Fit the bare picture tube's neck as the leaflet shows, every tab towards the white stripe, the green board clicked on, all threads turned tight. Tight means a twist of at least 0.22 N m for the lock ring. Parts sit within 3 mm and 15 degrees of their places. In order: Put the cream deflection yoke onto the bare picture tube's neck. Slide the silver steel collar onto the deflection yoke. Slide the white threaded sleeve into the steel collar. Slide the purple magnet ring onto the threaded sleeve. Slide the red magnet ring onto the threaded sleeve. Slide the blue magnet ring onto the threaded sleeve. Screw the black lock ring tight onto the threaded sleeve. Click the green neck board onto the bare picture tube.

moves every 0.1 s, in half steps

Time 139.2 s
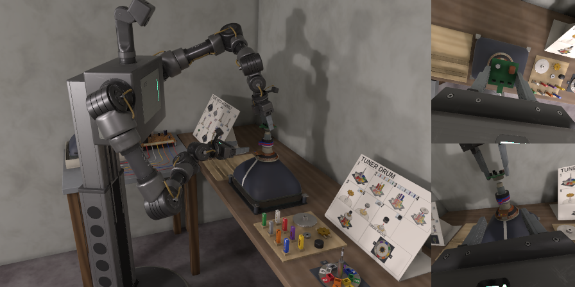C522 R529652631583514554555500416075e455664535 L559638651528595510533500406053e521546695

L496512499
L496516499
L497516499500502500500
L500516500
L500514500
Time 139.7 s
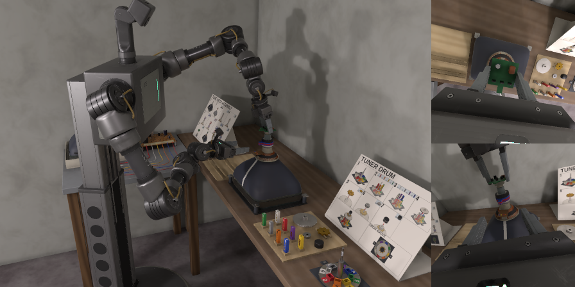C522 R529652631583514554555500416075e455664535 L558642651528595510533500405053e522548695

L500512500
L500510500
L500510500
L500514500
L500520500
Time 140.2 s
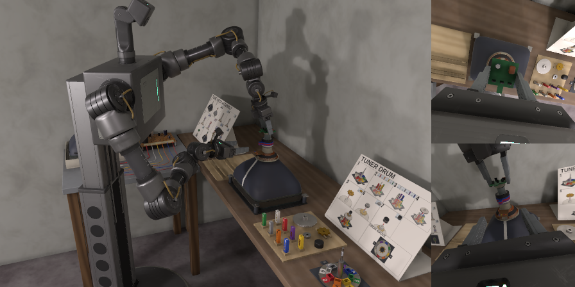C522 R529652631583514554555500416075e455664535 L558643651529595510533500405053e522550695

L500524500
hold
hold
hold
L501526502
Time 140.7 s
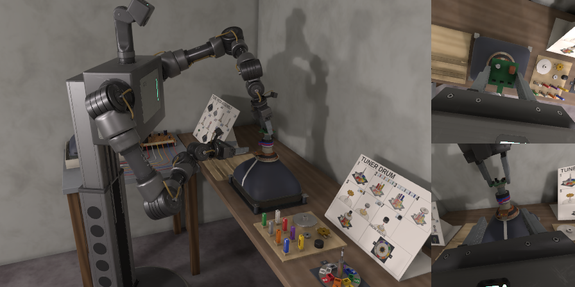C522 R529652631583514554555500416075e455664535 L558644651529595510533500406053e522550694

L500528500
L500532500
L500534500
hold
L500536500499500504500
hold
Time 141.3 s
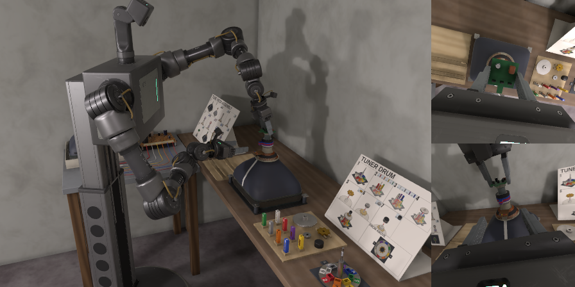C522 R528652631583514554555500416075e455664535 L558644651530595511533500406053e522550694

hold
L500524500499500503500
L501514502501500502500
L498506501
L498500501
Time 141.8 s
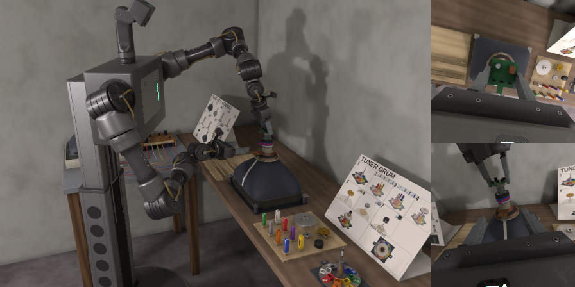C522 R529652631583514554555500416075e455664535 L558644651530595511533500406053e522550694

L498496501
L498494501
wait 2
L500496500500500500525
L500498500
hold
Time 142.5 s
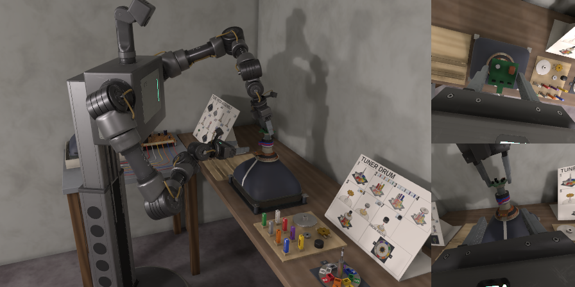C522 R529652631583514554555500416075e455664535 L559643651531595510533500406068e522550695

L498502501
hold
hold
hold
hold
hold
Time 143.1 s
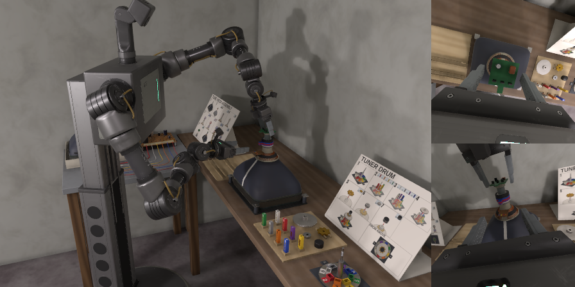C522 R529652631583514554555500416075e455664535 L558643651530595511533500406078e522550695

L500484500
L500466500e489470500
L496444501
L489436506
L471438519
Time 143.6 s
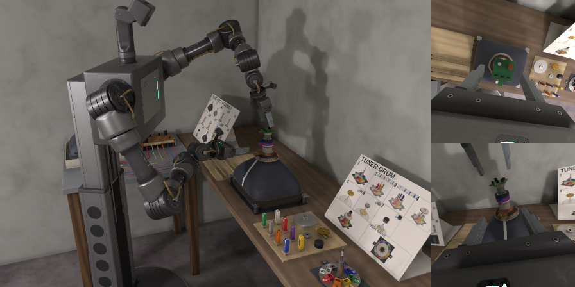C522 R529652631583514554555500416075e455664535 L557632652530595511533500406078e519543696

L454446536e465450538
L446460543e459446540
L447472541e463458539
L458482530
L473490520
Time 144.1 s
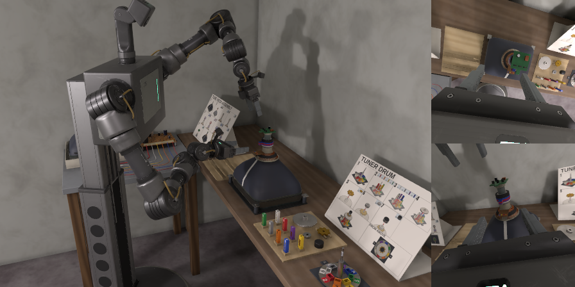C522 R529652631583514554555500416075e455664535 L545624661531595510533500406078e511532706

L488496509
L497498503
hold
hold
hold
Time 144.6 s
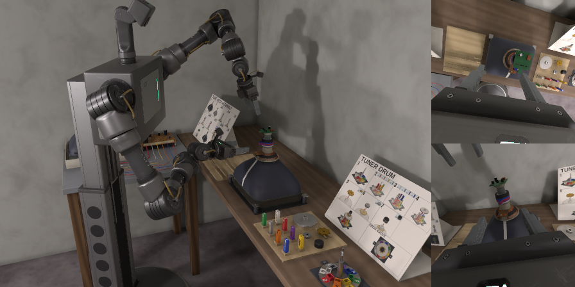C522 R529652631583514554555500416075e455664535 L544623662530595511533500406078e510532707

hold
hold
hold
hold
hold
